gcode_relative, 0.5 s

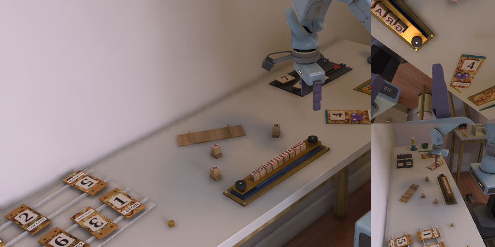R 482 1 152, 0 -1 -100, 86 -51 1, 72. Camera -297 951 788, 70 -51 -50, -63 -77 -11

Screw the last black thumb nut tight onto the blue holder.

G91 G1 X4.9 Y-0.2 Z11.7 A0.1 B-0.1 C5.9 S72.0
